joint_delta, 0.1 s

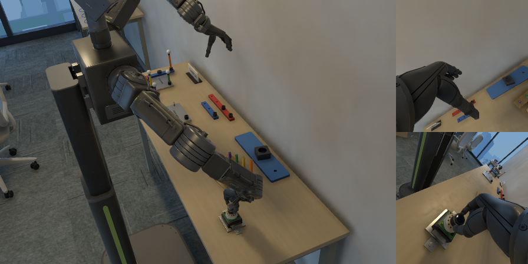R joints 57 79 -109 86 138 -50 -125, 295 -404 74, -1 1 -100, -12 99 1, 12, tips 12 22 104, 13 55 106, 5 38 58, -8 35 52, -18 34 47. L joints 135 16 -114 110 90 -67 93, 474 -16 482, 0 0 -100, -100 0 0, 81, tips 13 10 103, 18 -89 104, 3 -90 105, -11 -90 102, -24 -88 86. Torso joints 877. Base. Camera -116 -1227 1079, 29 76 -58, 90 -42 -9

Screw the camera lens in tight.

R500500500500500500500506t500495500i499505500m500500500l500500500 B500500500
